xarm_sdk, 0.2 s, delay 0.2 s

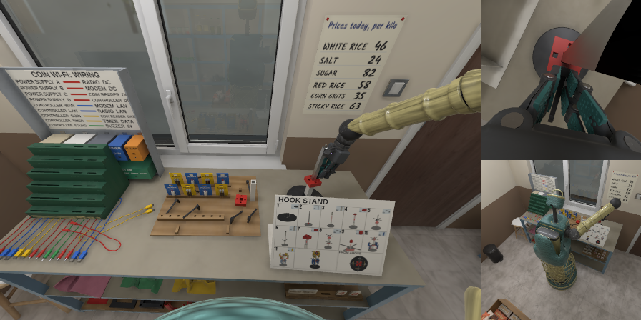R 748 -382 196, -6 21 -98, 98 20 -2, 13. Base. Camera 136 0 772, 78 1 -63, 1 -100 0
arm.set_servo_cartesian([748.0, -382.5, 196.2, -178.9, -12.7, 101.3])
arm.set_gripper_position(98)
base.move(0.0, 0.0, 0.0)

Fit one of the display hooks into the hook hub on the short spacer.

arm.set_servo_cartesian([748.4, -382.3, 188.2, -178.8, -12.7, 101.3])
arm.set_gripper_position(1)
